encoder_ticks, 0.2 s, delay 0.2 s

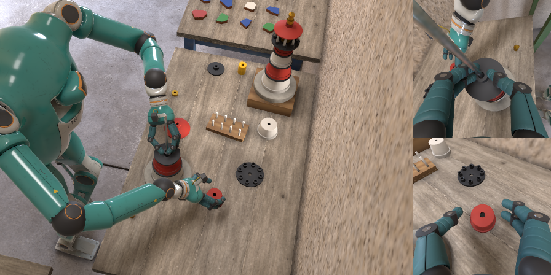R joints 73 49 -78 84 52 -23 121, 640 -89 72, 60 49 -64, 64 -77 0, 69, tips 0 -44 145, 12 43 147, -12 42 147. L joints 53 37 -39 117 -124 65 -108, 460 -34 177, 33 -68 -66, -94 -16 -30, 14, tips 0 17 145, 12 -12 146, -12 -17 147. Torso joints 469. Base. Camera 730 -881 1504, -9 57 -82, 97 22 4
2875,2611,1166,3004,2638,1790,3424,69,0,-44,145,12,43,147,-12,42,147,2650,2464,1603,3377,633,2793,814,14,0,17,145,12,-12,146,-12,-17,147,469,0,0,2048

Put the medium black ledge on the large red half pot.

2875,2611,1166,3005,2638,1790,3424,70,0,-44,145,12,42,147,-12,43,147,2649,2464,1602,3377,632,2792,814,13,0,17,145,12,-12,146,-12,-16,147,469,0,0,2048
